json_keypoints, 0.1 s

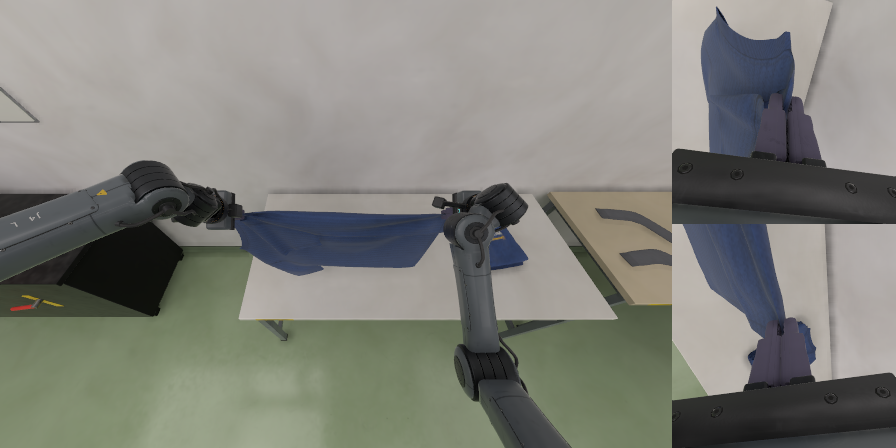R 638 -327 1342, 54 0 -84, 84 0 54, 4. L 638 287 1342, 54 0 -84, 84 0 54, 6. Base. Head 0 54. Camera 233 0 1859, 58 0 -81, 0 -100 0
{"right": {"points": [572.5, -327.2, 1442.7, 627.4, -327.0, 1335.3, 647.8, -327.0, 1348.4]}, "left": {"points": [572.6, 286.9, 1442.7, 648.9, 287.0, 1349.1, 627.0, 287.0, 1335.0]}, "base": [0.0, 0.0, 0.000], "head": [0.001, 0.949]}

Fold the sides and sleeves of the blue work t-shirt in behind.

{"right": {"points": [573.3, -327.1, 1461.5, 629.8, -327.0, 1355.1, 647.4, -327.0, 1366.5]}, "left": {"points": [572.5, 286.9, 1461.7, 649.4, 287.0, 1368.5, 626.5, 287.0, 1353.6]}}
